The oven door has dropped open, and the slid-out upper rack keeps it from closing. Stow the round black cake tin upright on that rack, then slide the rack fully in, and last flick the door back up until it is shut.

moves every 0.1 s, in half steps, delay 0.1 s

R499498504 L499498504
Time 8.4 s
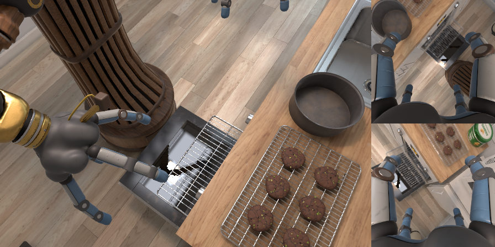C563 R466628289557582494469515406196t500390679i609500679m500609679r391500679e342629310 L540623410505591459438471427195t500610679i610500679m500390679r390500679e438580410

Ri503500499r497500499
Ri513500494r487500494
Ri523500489r477500489
Ri526500486r474500486
Ri522500486r478500486
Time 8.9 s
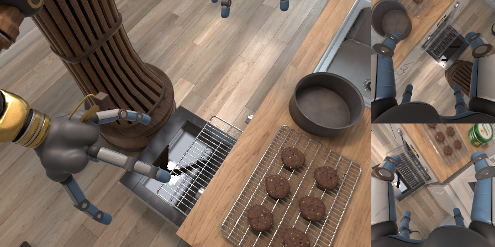C563 R466628289557582494469515406196t500390679i625500672m500609679r375500672e342629310 L540623410505591459438471427195t500610679i610500679m500390679r390500679e439579410

Ri516500488r484500488
hold
L499500503
Rt500501500
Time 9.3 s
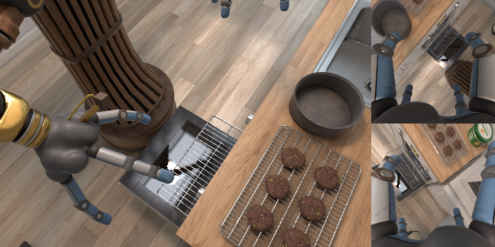C563 R466628289557582494469515406196t500390679i645500658m500609679r355500658e342629310 L540623410505591459438471427195t500610679i610500679m500390679r390500679e438580410

R506498506498498501500t500506500m500494500 L502498508
R517502514496494501500t500511500m500489500 L509498516500496500500
R534508527490488501500t500512500m500489500 L520500530500492500500
R553514542486482502500t500509500m500489500 L529500546500490500500
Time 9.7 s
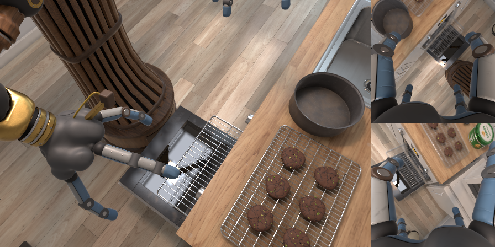C563 R468629291556582494472512405183t500399679i645500658m500601679r355500658e343629309 L541623411506591460439471426195t500610679i610500679m500390679r390500679e439579410

R569518554482478503500t500506500m500489500e548494487 L537498560498488501500
R578520557478474505500t500505500m500489500e559490486 L545498572500484500500
R579522559478472505500t500505500m500489500e567496488 L547500578500482500500
R580522561480472502500t500506500m500489500e568494489 L546500576500482500500
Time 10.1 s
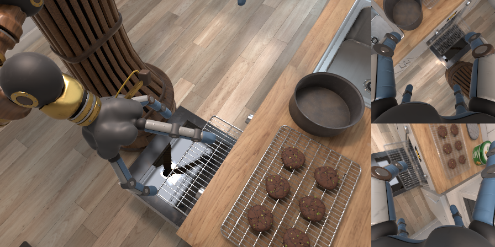C563 R484633302555583493490498401161t500408679i645500658m500588679r355500658e354627307 L550623425510591460448471420195t500610679i610500679m500390679r390500679e449578411

R580522561480472502500t500507500m500489500e569492491 L545498576500482500500
R579520559478472503500t500508500m500489500e575492493 L543498579502482499500
R581520559478472503500t500508500m500489500e579492497 L542498581501480497500
R582522561480472504500t500508500m500489500e579490499 L540500582499480498500
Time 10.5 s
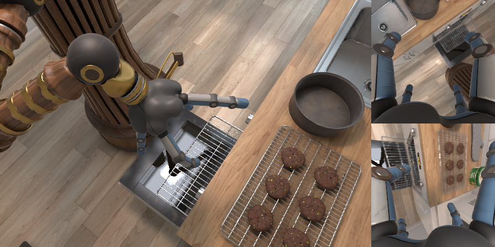C563 R502639315554584491512481403140t500416679i645500658m500576679r354500658e370625305 L561623441516591462459471413195t500610679i610500679m500390679r390500679e462576413

R580522561480472504500t500508500m500488500e578488501 L537500581500482500500
R580522561478472503500t500508500m500488500e579490505 L536500583502482499500
R580520561478472503500t500508500m500488500e580488509 L534498584502482499500
R580522561480472502500t500509500m500488500e581488513 L532498584500482500500
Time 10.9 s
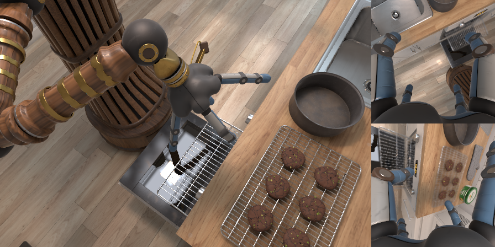C563 R521644328553584489534467412116t500426679i645500658m500562679r355500658e388621305 L570623459521591465472471408195t500610679i610500679m500390679r390500679e475574417

R580522561480472502500t500511500m500487500 L530498585500482500500
R581522559478472503500t500512500m500487500 L529498585500482500500
R581522559478472503500t500512500m500487500e587486525 L529498585502480499500
R579522559480472502500t500513500m500487500e584486528 L527500586502480499500
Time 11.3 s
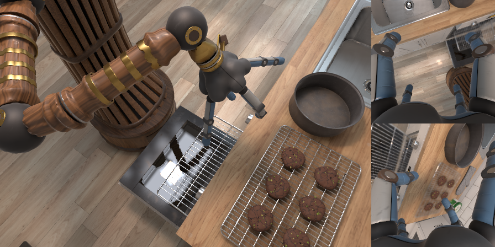C563 R539650340554583487553455428089t500439679i645500658m500547679r355500658e407618309 L577623478525591468485471406195t500610679i610500679m500390679r390500679e488572424

R579522559480472502500t500513500m500487500e586494534 L523500587499482498500
R579522559478472503500t500513499m500494499e585492539 L521500588499482498500
R579522559478474503500t500513499m500494499e584494543 L521500588502482499500
R579522559480472502500t500513500e582494548 L518498586502482499500e554506538
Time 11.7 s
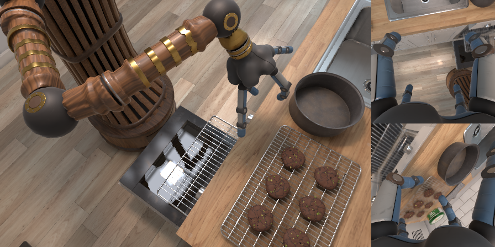C563 R557655353554583485568447450060t500455679i645500658m500535679r354500658e425615316 L582623497530591472499471404195t500610679i610500679m500390679r390500679e501571431

R576522556482474501500t500511500m500497500e576496548 L514498579500484500500e549508537
R568518550482476501500t500504498i498500501m500489496r502500502e567498546 L511498570500486500500
R552512540485482500500t500502500i501500499m500499500r500500499e554500540 L508496554502488499500
R533510525492488500500t500504499i499500500m500495498r501500500e539502530 L504498534502492499500
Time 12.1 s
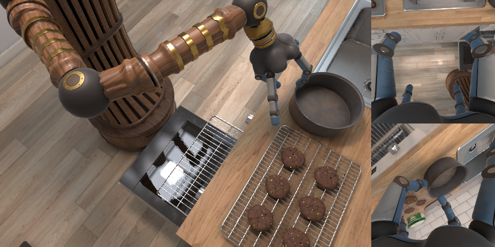C563 R574660365554582484577443472042t500467678i644500659m500528677r355500658e442613327 L586623514533591475510471405195t500610679i610500679m500390679r390500679e512570440

R516504510496494499500t500512496i495500504m500489495r503500503 L498498515
Rt500501501i501500499m500503502r497500497 L497496503
hold
R496498499t500494503i504500497
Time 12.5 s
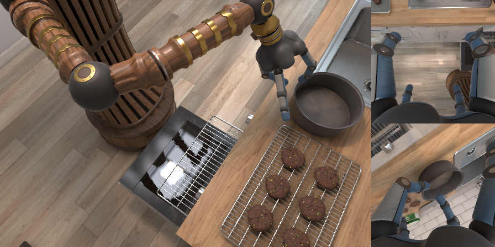C563 R578661367555582484579443477033t500472677i643500660m500525676r357500661e447612330 L587623517533591477512471405195t500610679i610500679m500390679r390500679e514571443

hold
Rm500502500
L496498501
R496498499
L496496499
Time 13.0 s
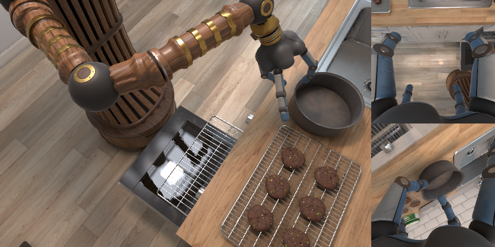C563 R577661368555582484578443477044t500468679i646500657m500532679r354500658e447612330 L587623517533591477512471405195t500610679i610500679m500390679r390500679e514571443

hold
R496498501
hold
R498500501
R500510500
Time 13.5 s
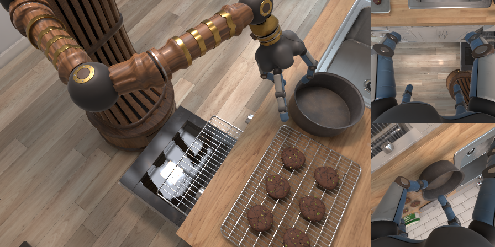C563 R577661368555582484578443477044t500468679i646500657m500532679r354500658e446612330 L587623517533591477512471405195t500610679i610500679m500390679r390500679e514571443

R503524497
R509542495
R513556494
R513556494e506532506
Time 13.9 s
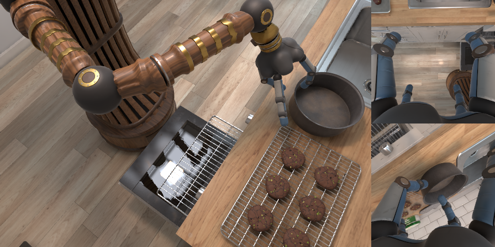C563 R579669367555582484579443477044t500468679i646500657m500532679r354500658e447616331 L587623517533591477512471405195t500610679i610500679m500390679r390500679e514571443

R510548497t500503500m500497500e509526510
R506532498t500505500m500491500e509520508
R502520499t500505500m500493500
R500510500t500505500
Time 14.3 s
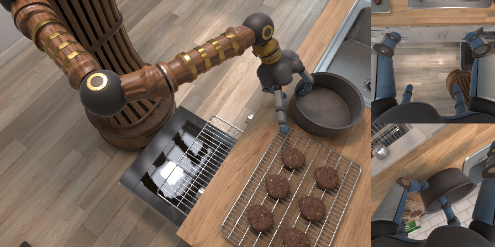C563 R582679366555582484579443477037t500472679i646500657m500528679r354500658e449621332 L587624517533591477512471405195t500610679i610500679m500390679r390500679e514570443

Rt500505500m500496500
R496498501t500501499m500498499
R496498499t500505497i497500503m500490496r503500503
Rt500503500i499500500m500497500r499500500
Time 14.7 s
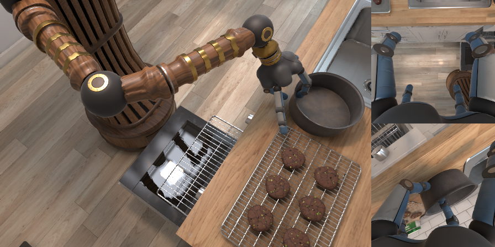C563 R582679366555582484578443477027t500476678i646500657m500523679r354500658e449622332 L587623517533591477512471405195t500610679i610500679m500390679r390500679e514571443

Rm500497501
R498500501t500501502m500503502r499500499
Rt500504500i503500497m500503500
Rt500505500
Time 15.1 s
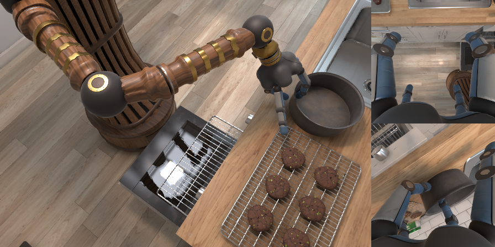C563 R582679366555582484578443477022t500479679i641500662m500521679r355500659e449622332 L587623517533591477512471405195t500610679i610500679m500390679r390500679e514571443

Rt500505500
Rt500504500
Rt500505500
Rt500505500
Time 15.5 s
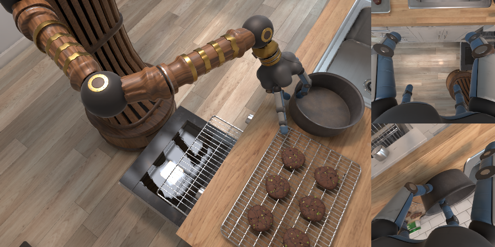C563 R582679366555582484578443477018t500486679i641500662m500523679r357500660e449623332 L587623517533591477512471405195t500610679i610500679m500390679r390500679e514571443

Rt500505500
Rt500505500
Rt500505500
Rt500508495i503500497m500487494r499500499
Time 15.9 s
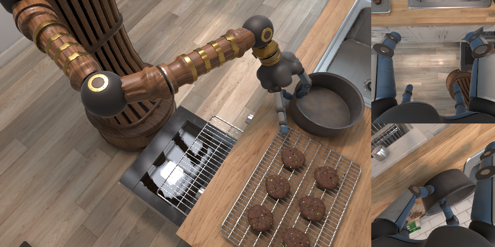C563 R582679366555582484578443477012t500491679i641500662m500523679r357500660e449623332 L587623517533591477512471405195t500610679i610500679m500390679r390500679e514571443

Rt500502500i505500496m500498500r497500497
Rt500499500m500497501r497500497
Rt500505498i504500496m500493497r498500498
Rt500515490i499500501m500479487r501500501
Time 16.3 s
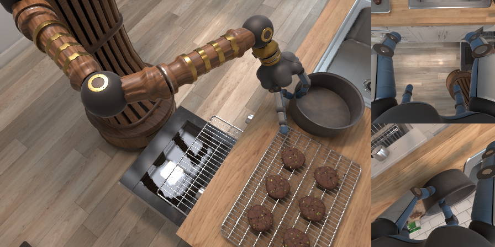C563 R582679366555582484578443477006t500494678i643500660m500520679r357500661e449622332 L587623517533591477512471405195t500610679i610500679m500390679r390500679e514571443

Rt500523483i494500505m500469477r505500504
Rt500520485i492500506r507500506
Rt500519487i492500506m500470479r508500506
Ri493500505r508500506
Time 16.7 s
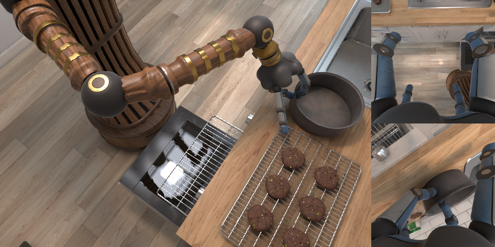C563 R582680366555582484579443477000t500499675i636500666m500517677r363500665e449623332 L587623517533591477512471405195t500610679i610500679m500390679r390500679e514571443

Ri492500505r507500505
Ri493500504m500469478
Ri494500504r502500501
Ri494500503
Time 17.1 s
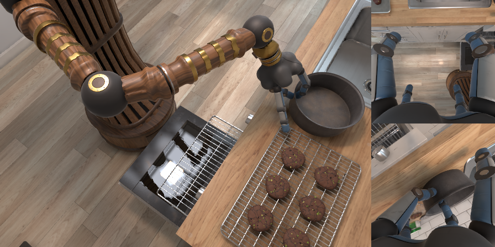C563 R582680366555582484579443476000t500499675i627500672m500518677r371500671e449623332 L587623517533591477512471405195t500610679i610500679m500390679r390500679e514571443

Ri494500503r501500501
R496494499i497500502r504500502
Ri496500502
R496494501t500517488r502500501
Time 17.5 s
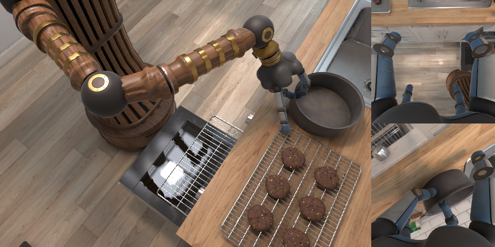C563 R582679366555582484579443476000t500499675i622500675m500518677r373500672e449622332 L587623517533591477512471405195t500610679i610500679m500390679r390500679e514571443

Ri499500500r503500502
Ri499500500r504500502
Ri498500500r503500502
R496488501
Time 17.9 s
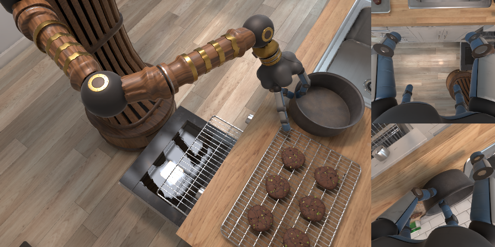C563 R582679366555582484579443476000t500499676i619500676m500518677r378500675e449622332 L587623517533591477512471405195t500610679i610500679m500390679r390500679e514571443

R496476501499498496500i497500501m499469477r501500500
R492456502498498492500m499468477r500500499
R487432506496500489500e488476489
R473422515496502489500t500516488m500467476r503500501e485470486
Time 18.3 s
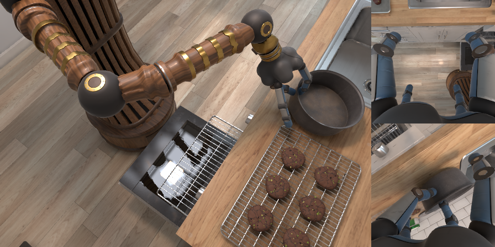C563 R581671366558580483577440478001t500500675i616500677m500520679r378500674e447619330 L587623517533591477512471405195t500610679i610500679m500390679r390500679e514571443

R453430525496504489500t500516489r505500502e478474482
R432454536498506492500m500465474r506500503e473478479
R414478546499506496500e470490478
R407494550499506498500e476500482
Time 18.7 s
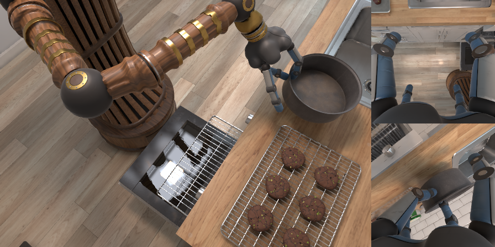C563 R570660372561577480573436476000t500500675i616500677m500520679r383500677e443614327 L587623517533591477512471405195t500610679i610500679m500390679r390500679e514571443

R405500550500508500500t500514490e481500487
R403502553500508500500e484496490
R403502553500508500500e487496491
R403502551500508500500e492502494
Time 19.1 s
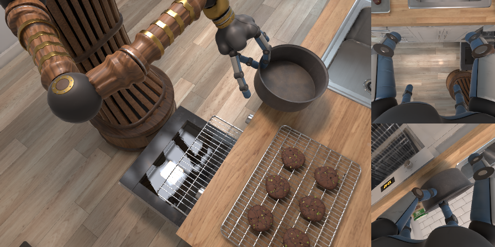C563 R549661384559577477572436472000t500500675i616500677m500520679r384500677e437612323 L587623517533591477512471405195t500610679i610500679m500390679r390500679e514571443

R403500551500508500500e497498499
R403502553498508501500t500513491m501464472e505496503
R403502553498508501500m501465473e510500505
R402506549500508500500e511502507
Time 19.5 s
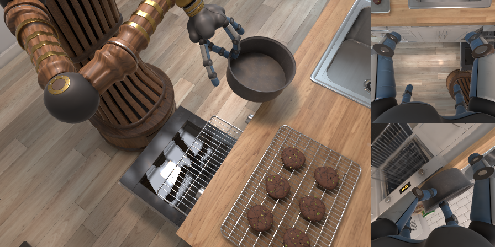C563 R527661395558577474570437468000t500500675i616500677m500519679r384500677e436611323 L587623517533591477512471405195t500610679i610500679m500390679r390500679e514571443

R403516545500510500500e516496512
R410534526498508501500m501464472e503472503
R418556505498506501500e487484491
R431574481e468524477
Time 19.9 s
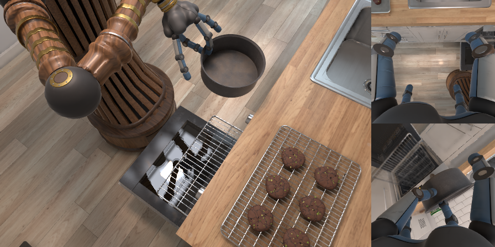C563 R507667402556578471568437463000t500500675i616500677m500519679r384500677e438609324 L587623517533591477512471405195t500610679i610500679m500390679r390500679e514571443

R449584463e452548467
R461588454e443550463
R465588454e439548466 Le503502497
R465586454t500512492e436548470
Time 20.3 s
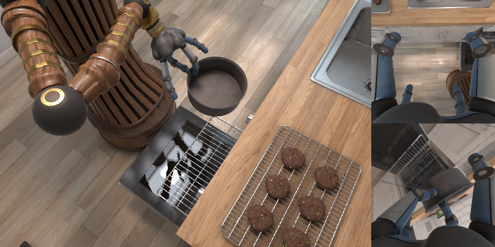C563 R497686393555578470569438463000t500500675i616500677m500520679r384500677e429616318 L587623517533591477512471405195t500610679i610500679m500390679r390500679e514571443

R463586455m501463471e430554471
R465586454e423564474
R464586452e422554478
R464588452e428540483
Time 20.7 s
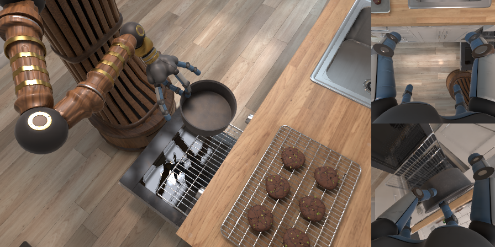C563 R490707383555578470569438462000t500500675i616500677m500519679r384500677e413629311 L587623517533591477512471405195t500610679i610500679m500390679r390500679e514571443

R467588454e433532485
R467586454e436530490
R465586454e437530492
R467582456e442528495
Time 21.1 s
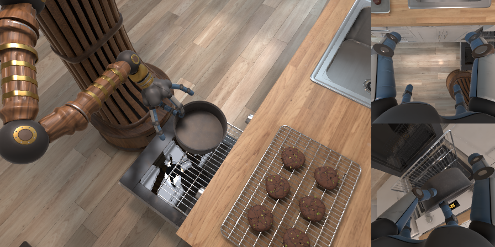C563 R483727372555578470569438463000t500500675i616500677m500519679r384500677e398637308 L587623517533591477512471405195t500610679i610500679m500390679r390500679e514571443

R471574459t500511493e449526499
R476556470e462520499
R484534482m501463470e477514501
R491514492
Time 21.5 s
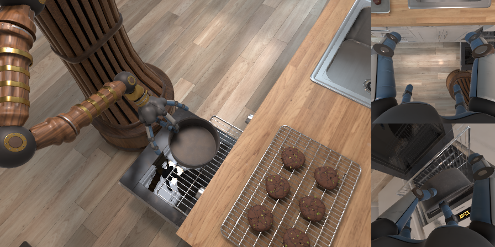C563 R477743364555578470569438463000t500500675i616500677m500519679r384500677e387642307 L587623517533591477512471405195t500610679i610500679m500390679r390500679e514571443

R495502497
hold
R501496502497500497500
hold
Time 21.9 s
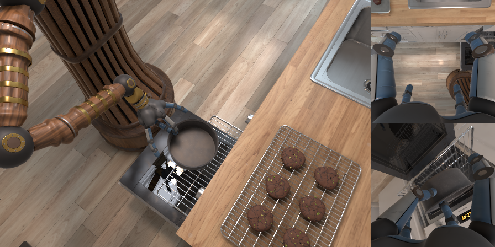C563 R477744363555578470569438463000t500500675i616500677m500519678r384500677e385643307 L587623517534591477512471405195t500610679i610500679m500390679r390500679e514571443

hold
R498502501 L499504503
R498516501t500510493m501462469e500518500 L497518503e499520498
R499530503e502534499 L497534503e499536498
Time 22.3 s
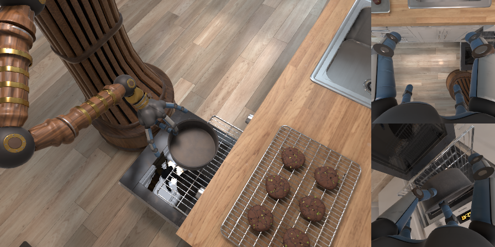C563 R477745363555578470569437463000t500500675i616500677m500519678r384500677e385643308 L587624517534591477512471405195t500610679i610500679m500390679r390500679e514571443

R499536503e500542500 L501540502e499544498
R501530502e497538499 L501534502e499540498
R498518501e497526499 L499520503e499528498
Re498512501
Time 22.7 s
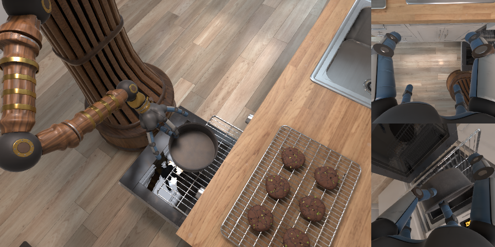C563 R477753363555578470569438463000t500500675i616500677m500519678r384500677e386651308 L587632517533591477512472405195t500610679i610500679m500390679r390500679e514579443

R499496503t500509494m501462468
L497500503
hold
hold
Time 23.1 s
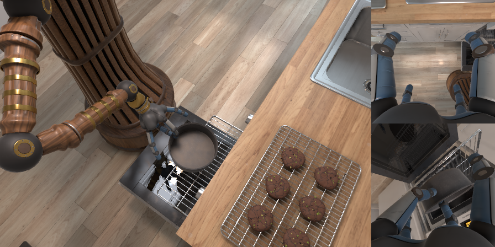C563 R477753363555578470569437463000t500500675i616500677m500519678r384500677e386652307 L586632517534591477512471405195t500610679i610500679m500390679r390500679e514580443

R510500493
R522502483
R542506468
R560512456e527488500
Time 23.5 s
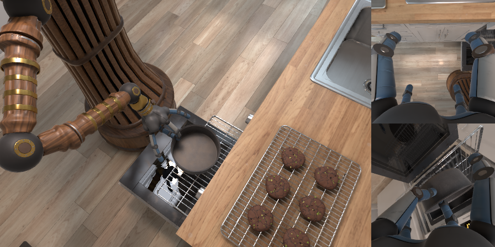C563 R482755359555578470569437463000t500500675i616500677m500519678r384500677e387652308 L586632517534591477512471405195t500610679i610500679m500390679r390500679e514580443

R570520449e536488501
R568524450e533498505
R547534462
R524542482t500509495m501462467
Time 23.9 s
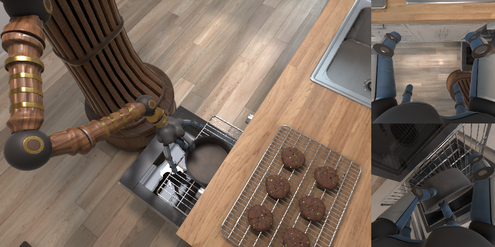C563 R496760349555578470569438463000t500499675i616500677m500519678r384500677e394650308 L587633517533591477512471405195t500610679i610500679m500390679r390500679e514580443

R507536496
R500524500499500498500t500506496m501469477
R496510501t500502499m500489494
R497502503t500499500m500501500
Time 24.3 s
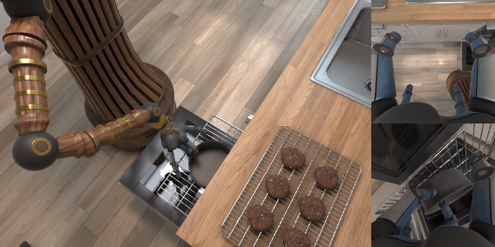C563 R498768348554578470569438462000t500499676i616500677m500518678r384500677e395655310 L586632517534591477512471405195t500610679i610500679m500390679r390500679e514580443

Rt500499500m500502500
Rt500498499m500502499
Rt500498499m500502499
Rt500491500i506500497m500505499r494500497
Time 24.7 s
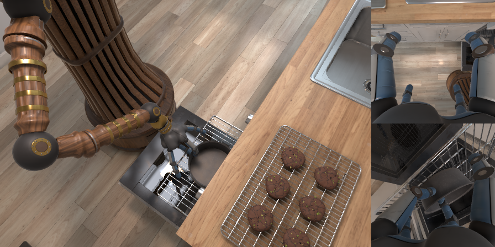C563 R497768348555578470568437463005t500497676i616500677m500522678r384500677e394656310 L587633517534591477512471405195t500610679i610500679m500390679r390500679e514580443

Rt500479502i516500492m500512500r483500491
Ri517500491m500512501r480500488
Rt500485502i516500490m500508501r481500487
Ri515500489m500501501r485500489
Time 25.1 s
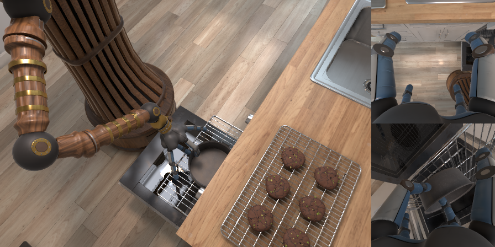C563 R497768348555578470568437463037t500476677i632500668m500533678r366500667e394657310 L587633517534591477512471405195t500610679i610500679m500390679r390500679e514580443

Rt500496501i513500490m500497500r489500492
Rm500496501r493500495
Ri505500496m500496500
Rm500497500r499500499
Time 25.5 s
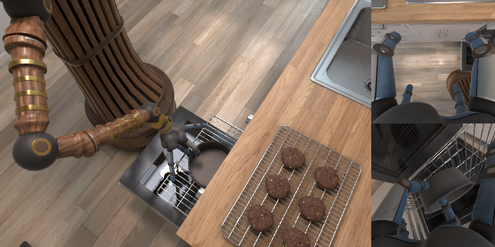C563 R497768348555578470568437463039t500472678i644500659m500530679r355500659e394657310 L587633517534591477512471405195t500610679i610500679m500390679r390500679e514580443

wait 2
R500500500
R501500502
R501500502
hold
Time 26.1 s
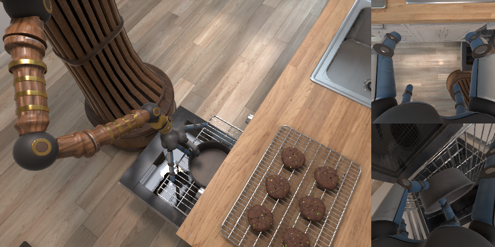C563 R498768348555578470568437463036t500472678i646500658m500528679r354500658e394657310 L587633517534591477512471405195t500610679i610500679m500390679r390500679e514580443

hold
hold
R499482503e509480495
R495462504
R485444511
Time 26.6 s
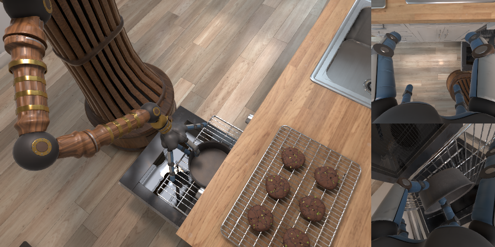C563 R498767348555578470568437463036t500472678i646500658m500528679r354500658e395655310 L587633517534591477512471405195t500610679i610500679m500390679r390500679e514580443

R471438522500502500500e487468491
R445462538499506498500e480494496
R424498553497508499500e472538504
R423534555497508499500e473568513
